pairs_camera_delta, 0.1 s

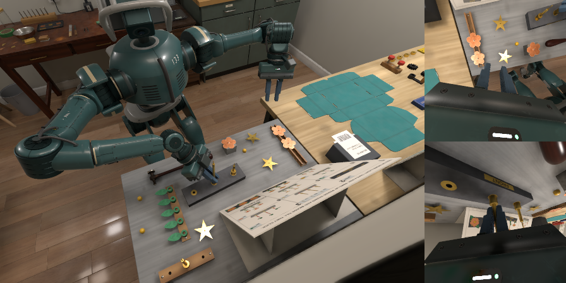R 8 126 703, 61 62 50, 31 -76 57, 7. L 219 -162 749, 2 85 53, -100 0 3, 22. Base. Camera 694, -2 -61 -79

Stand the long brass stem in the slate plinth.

R: position x=-1 y=-1 z=-1 grip=+15 | L: position x=+0 y=+0 z=+0
